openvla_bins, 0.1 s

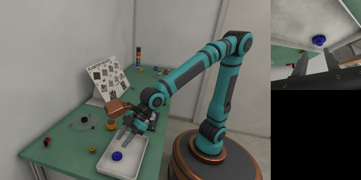R -58 219 629, -58 82 0, 54 38 -75, 40. Camera 537, 4 -90 -42

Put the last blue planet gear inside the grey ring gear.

127 131 126 128 128 128 93
